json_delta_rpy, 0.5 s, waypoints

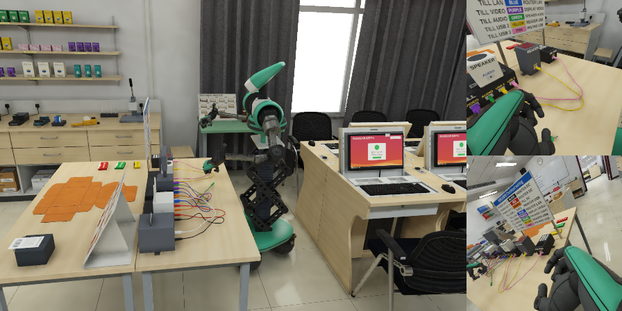R 396 -293 216, -13 91 -40, 99 14 0, 9, tips 17 30 106, 18 65 108, 7 43 74, -10 40 66, -21 39 59. L 398 331 95, -27 -45 -85, -87 50 1, 10, tips 17 -29 107, 18 -65 108, 6 -43 74, -10 -40 66, -22 -39 60. Base. Camera 565 2284 934, -14 -93 -35, -99 14 3

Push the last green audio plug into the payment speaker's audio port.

{"right": {"position": {"x": 0.3, "y": 0.5, "z": 0.0}, "index": {"index_x": 0.0, "index_y": -0.1, "index_z": -0.1}, "middle": {"middle_x": 0.0, "middle_y": -0.3, "middle_z": -0.5}, "ring": {"ring_x": -0.1, "ring_y": 0.2, "ring_z": -0.6}, "little": {"little_x": -0.2, "little_y": 0.1, "little_z": -0.1}}, "left": {"position": {"x": -1.1, "y": 3.9, "z": -75.6}, "rotation": {"roll": 0.0, "pitch": -0.5, "yaw": 0.8}, "thumb": {"thumb_x": 0.7, "thumb_y": -0.1, "thumb_z": 0.0}, "index": {"index_x": 0.0, "index_y": 0.0, "index_z": -0.1}, "middle": {"middle_x": 0.0, "middle_y": 0.1, "middle_z": -0.7}, "ring": {"ring_x": 0.0, "ring_y": -0.1, "ring_z": 0.0}, "little": {"little_x": 0.2, "little_y": 0.0, "little_z": 0.0}}}
